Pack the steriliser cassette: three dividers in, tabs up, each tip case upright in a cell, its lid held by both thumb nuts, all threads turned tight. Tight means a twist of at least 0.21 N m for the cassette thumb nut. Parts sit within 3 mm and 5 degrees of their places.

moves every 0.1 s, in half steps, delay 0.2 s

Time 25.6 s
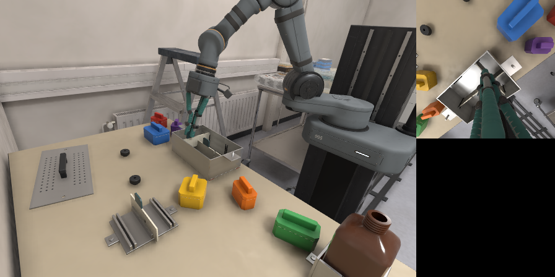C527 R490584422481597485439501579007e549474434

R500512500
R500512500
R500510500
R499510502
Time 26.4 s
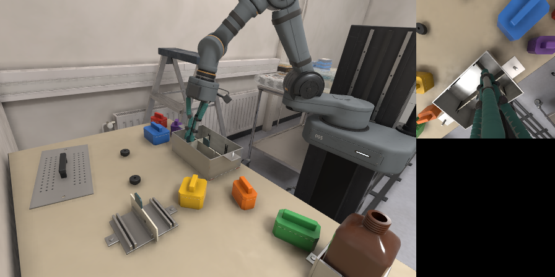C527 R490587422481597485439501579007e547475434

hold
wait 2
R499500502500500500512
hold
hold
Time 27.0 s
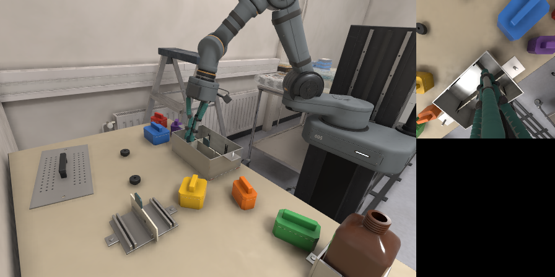C527 R490587422481597485439501579007e547475434

hold
hold
R501480498
R501456498
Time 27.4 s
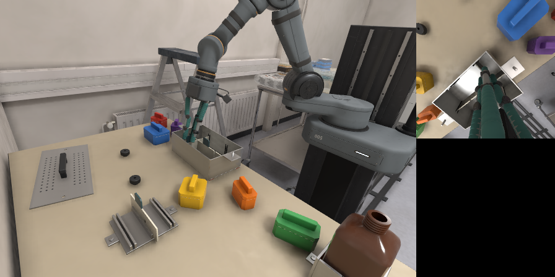C527 R490587422481597485439501579019e547475434

R495452472499522497500
R485464437500548493507
R476476402501560491500
R474482388502560494500
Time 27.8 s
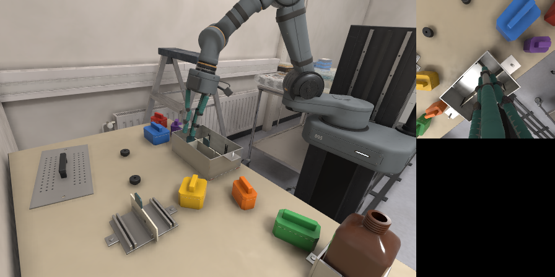C527 R489578419481597486448502585019e551473428

R471484385501558498500
R471486385500556500500
R471490382500556500500
R471492382499554502500
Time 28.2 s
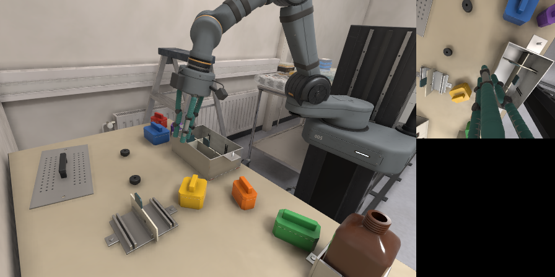C527 R484574395481598496490502599026e547475408

R469494381498554503500
R469496385499556504500
R469500385499556504500
R468504390498556506500
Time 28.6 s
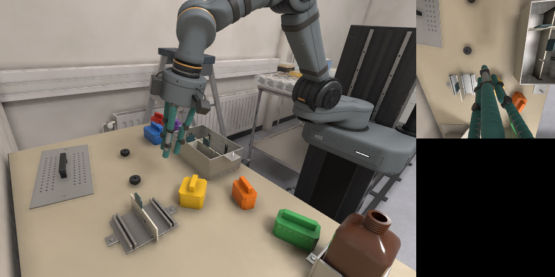C527 R478573369481598503531503595026e541483387

R470508405499552509500
R474512424499546509500
R481514453497536508500
R487514477498526506500
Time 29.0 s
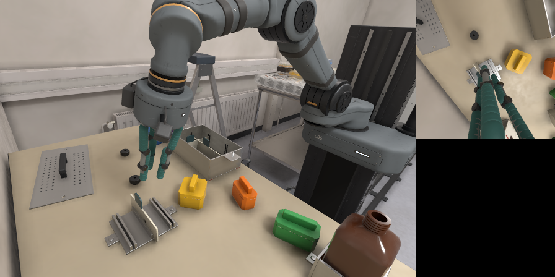C527 R471574345481597513569504573026e535500368

R491508492
R496504495499504502500
hold
hold
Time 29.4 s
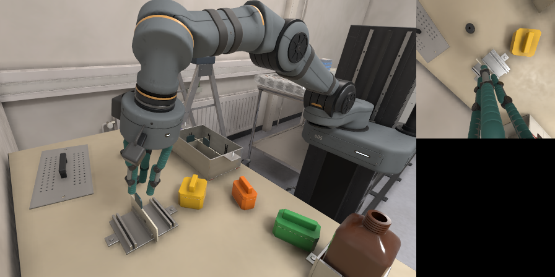C527 R470577342480597515577506564026e533507365

R494516501
R490532501499500502500
R489536502
R492530502
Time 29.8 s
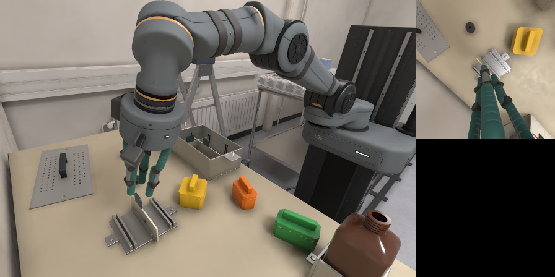C527 R469580342480597514577507563026e532508365

R495524504500502500500
R495520504
R496512502
hold
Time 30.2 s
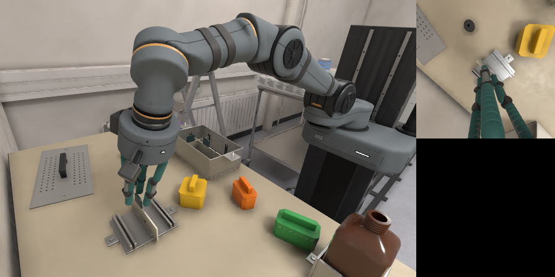C527 R467586343480597515578507563026e531510365

hold
hold
R500500500500500500473
hold
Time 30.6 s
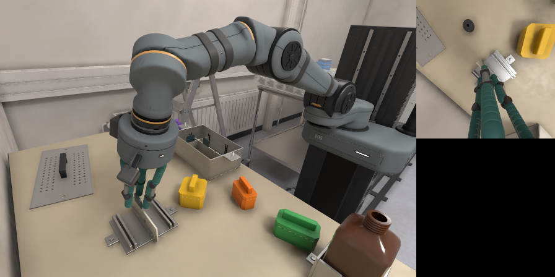C527 R467586343479597515578507563026e531510365

hold
hold
hold
hold
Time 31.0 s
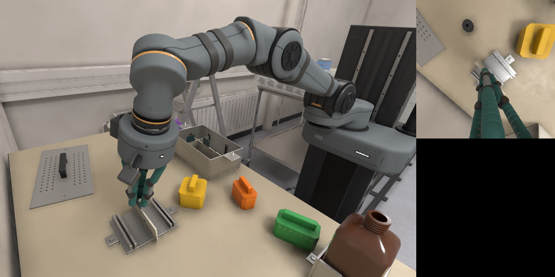C527 R468587343480597515578506563010e531510365

hold
hold
hold
hold
R491470496
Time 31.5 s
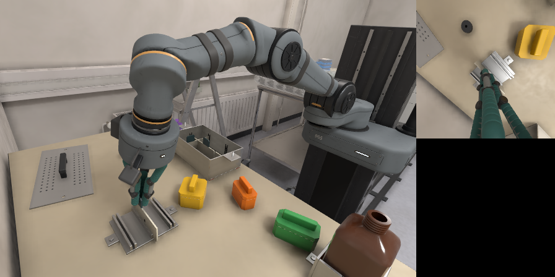C527 R468587343481597515578505563008e531510365

R494444498498496503500
R504434512498480503500
R520438535500462500500
R532446553501452498500
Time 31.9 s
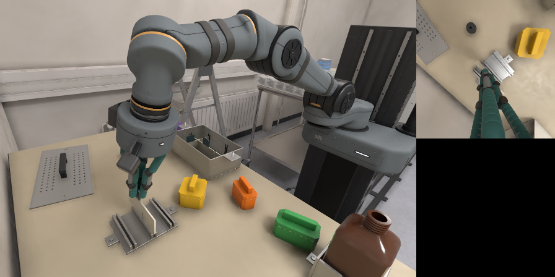C527 R468578344479597513573507568007e533504367

R544458568502448497500
R553468579505446496500
R560472591505442496500
R566476602505438496500e562434604
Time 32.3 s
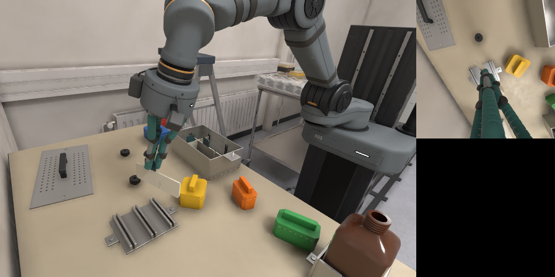C527 R476568358475597505542506590007e545483382

R569482609503434495500e562446609
R571486610503432495500e564460606
R570492607505434496500e561472599
R568498603505434496500
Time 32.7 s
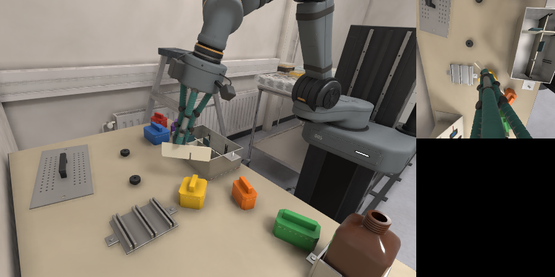C527 R490563381475597495494504600007e560470405

R560508591505436496500
R549516574504442498500
R532520546502456497500
R516518523502472497500
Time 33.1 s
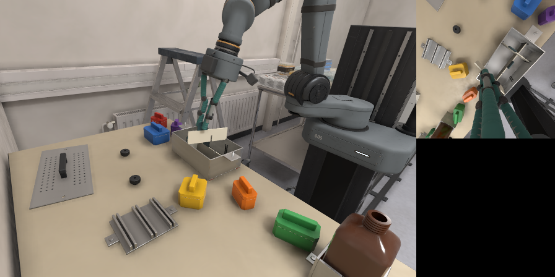C527 R503564400478597487449501586007e570467423

R506514509501484498500
hold
hold
hold
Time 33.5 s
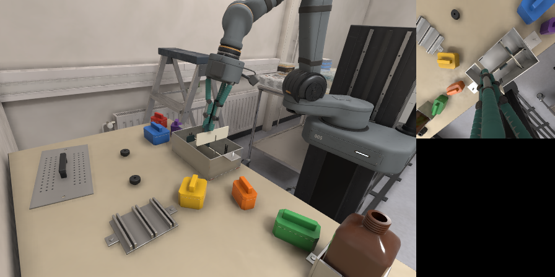C527 R505567403481597484438501578007e569467426

R500500500
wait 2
R502502501
R501504503501500498500
R502508504
R502510501
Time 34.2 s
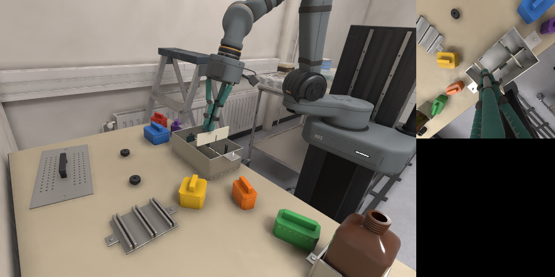C527 R505567404482597485438501578007e569467426

R500510500
R500510500
R500512500500502500500
R500512500
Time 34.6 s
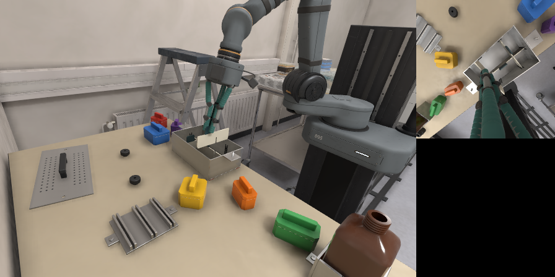C527 R505570404482597485438501578007e568468426

R500512500
R500512500
R500510500
R500510500
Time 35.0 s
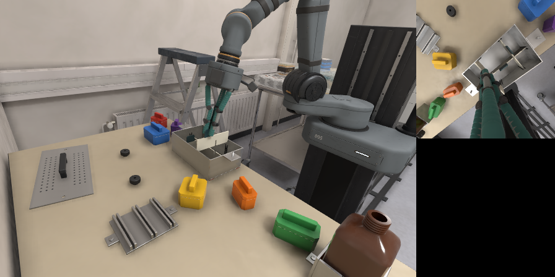C527 R505572404482597485439501579007e566468425

R500510500
R500512500
R500512500
R500512500
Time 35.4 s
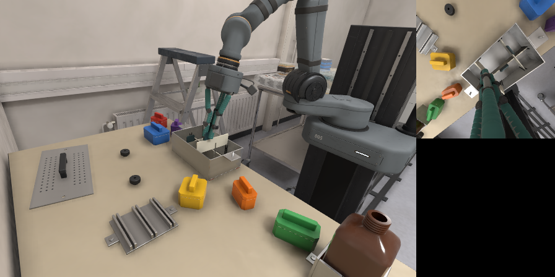C527 R505575404482597485439501579007e565468425

R500510500
R500510500
R500512500
R500512500
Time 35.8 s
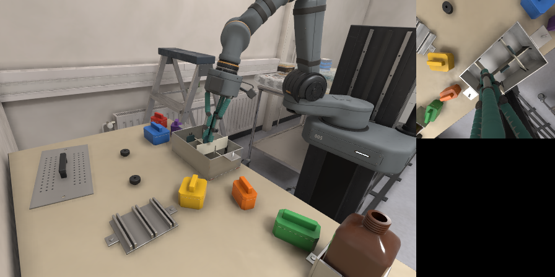C527 R505577404482597485439501579007e563469425

R500510500
R500510500
R500512500
R500512500
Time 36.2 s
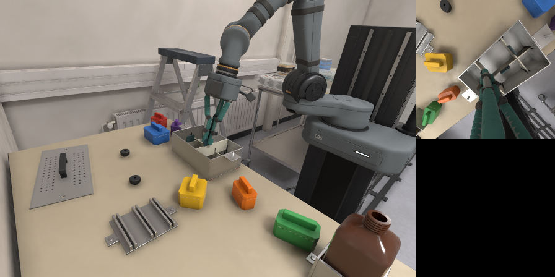C527 R505580404482597485439501579007e562469425

R500510500
R500510500
R500512500
R500512500
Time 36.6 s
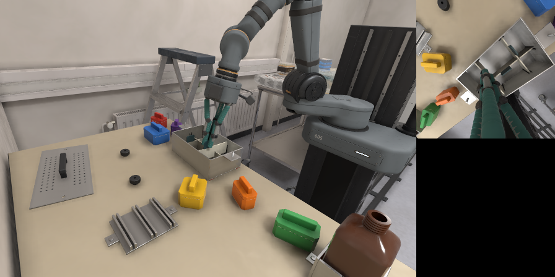C527 R505582404482597485439501579007e560469424

R500512500
R500512500
R500510500
R501510498
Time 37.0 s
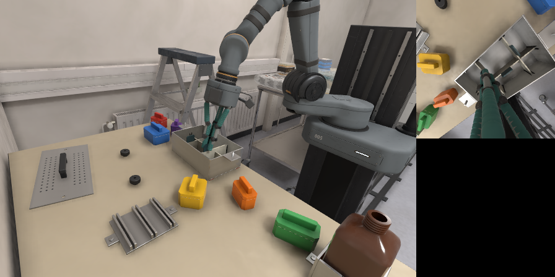C527 R505585404482597485439501579007e558470424

R501512498
R500510500
R500506500
hold
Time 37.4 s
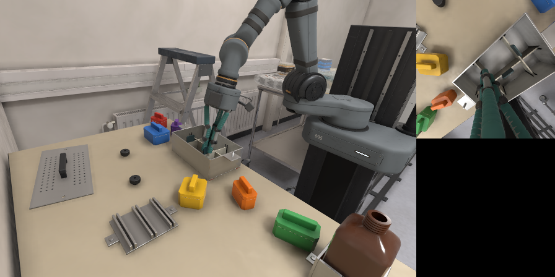C527 R505587404482597485439501579007e556471424

hold
R500502500
R500500500500500500512
hold
hold
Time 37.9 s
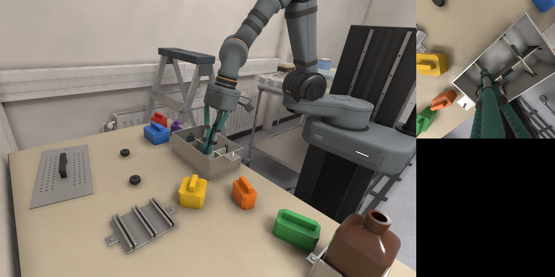C527 R505587404482597485439501579009e556471424

hold
R500496500
R500474500
R503452495497500498500
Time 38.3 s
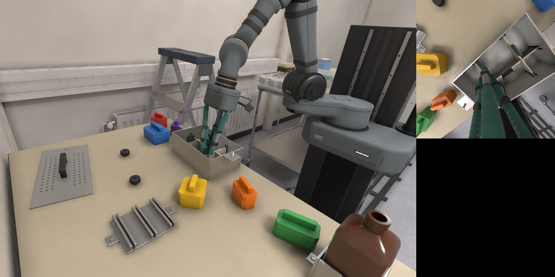C527 R505587404482597485439501579019e556471424

R520446470482506483500
R540448440465514469512
R553456413458518462500
R561466399456516461500
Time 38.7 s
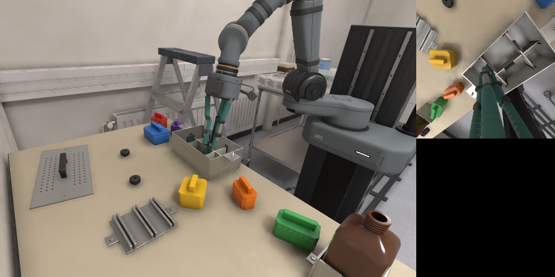C527 R511575395494595470446523581023e561469427

R564482391457516459500
R560498396460514459500
R548516417469510467500
R535528437476508474500
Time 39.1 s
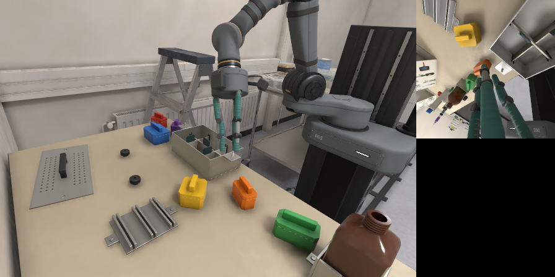C527 R523571375514583446464555575031e556471425

R522530460483506482500
R510526478491504489500
R507516490
hold
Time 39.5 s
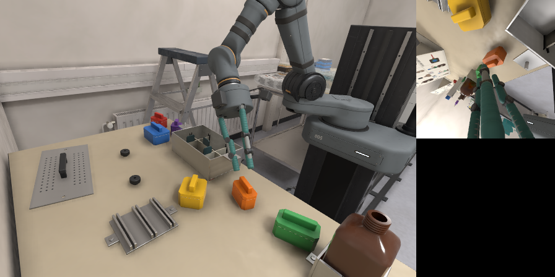C527 R528577366522573436476568569031e546476422

hold
hold
hold
R503512488
R507524476
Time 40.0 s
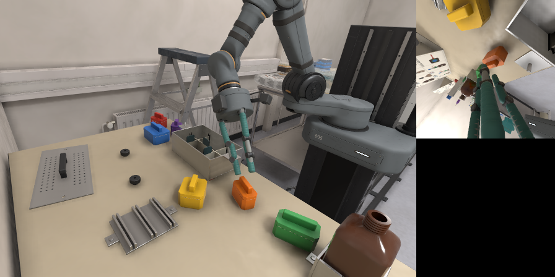C527 R529577365522573435476568569031e545476422

R507526471498500499500
R507522478
R506518484
R506514487
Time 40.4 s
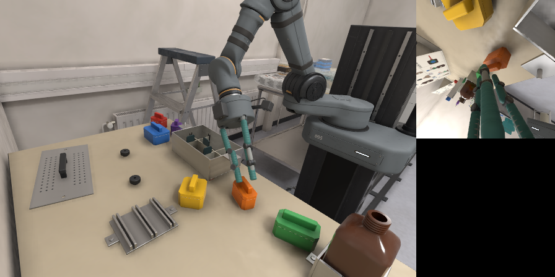C527 R530583360523572435477569568031e541478417

R503508492
R501504496
hold
R500500500
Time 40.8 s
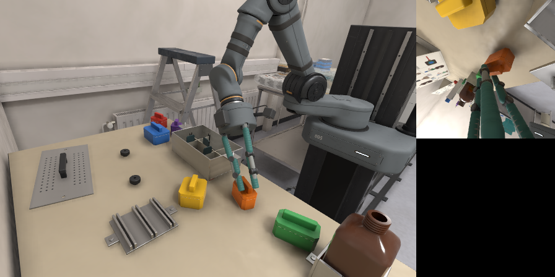C527 R531585358523572435477569568031e540479415

R500500500500500500482
hold
hold
hold
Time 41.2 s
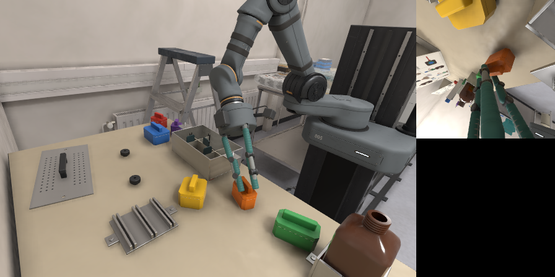C527 R531585358523572435477569568025e540479415

hold
hold
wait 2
R498474503500504500506
R496446507500508500500
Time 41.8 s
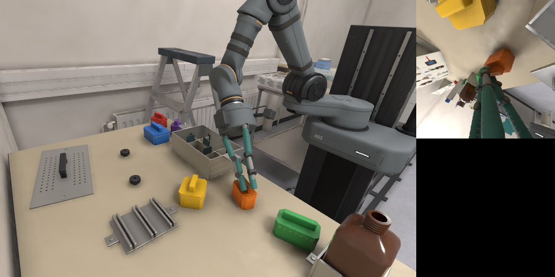C527 R531585358523572435477569568017e540479415

R488418518500516500500
R476406532500526500500
R457412553498534499500
R442428572498540499500
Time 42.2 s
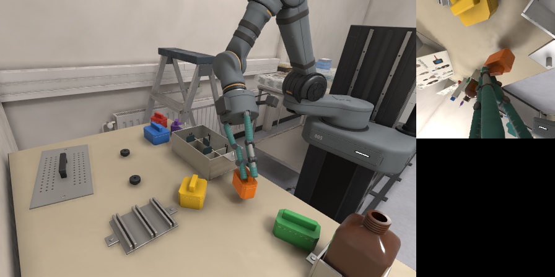C527 R528569362514573433485568571017e555471422

R432450587498544499500
R427468595500546500500
R425482597500548500500
R424494599500548500500
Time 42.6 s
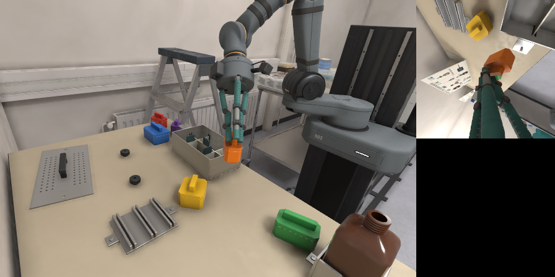C527 R514557380492572431509569572017e566468433

R424504599500546500500
R424512599500546500500
R425518597500548500500
R432522591502548501500e487504523
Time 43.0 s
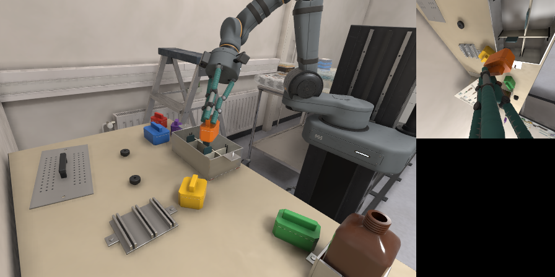C527 R499557398472572436530569565017e565468439

R442524579502544501500
R454524561502538501500
R469520539502530501500
R482514519502522501500
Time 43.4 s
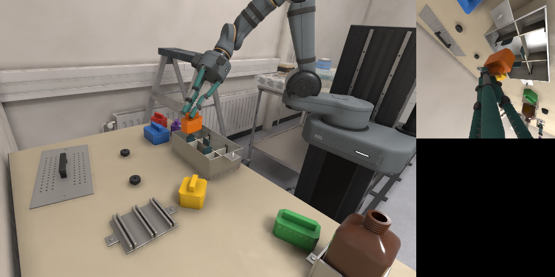C527 R485561417453572448550570551017e562470443

R493508507
hold
R500502500501500498500
hold
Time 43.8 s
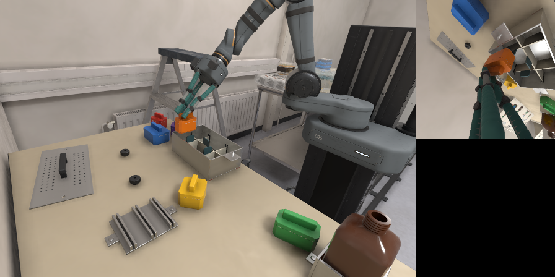C527 R482564421446572455556570544017e561470442

hold
hold
hold
hold
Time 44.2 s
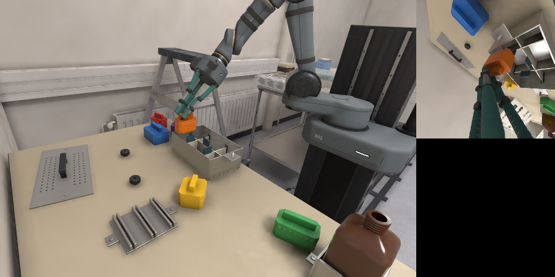C527 R482564421447572456557569545017e561470442

R501502503502502501500
R499506504
R501510503
R500512500
R500512500
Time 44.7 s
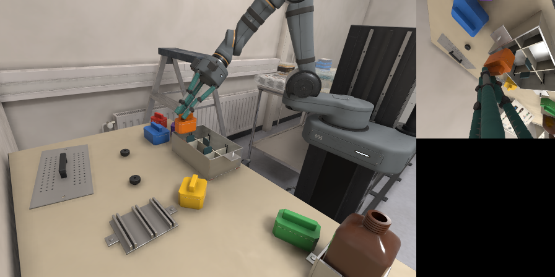C527 R482566422446572457557569545017e561470442

R500512500
R500512500
R500512500
R502510501
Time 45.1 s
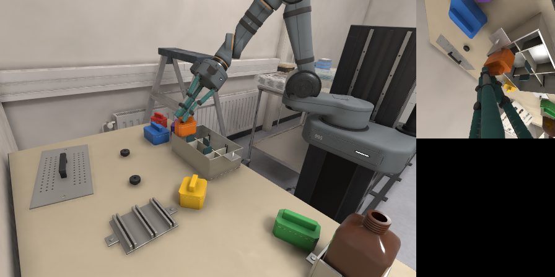C527 R481568422446572457557569545017e558471443

R500510500
R500512500
R500512500
R500512500
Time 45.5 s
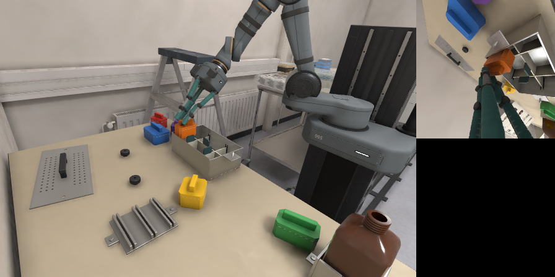C527 R481570422446572457557569545017e556471443

R500510500
R500510500
R500512500
R500512500
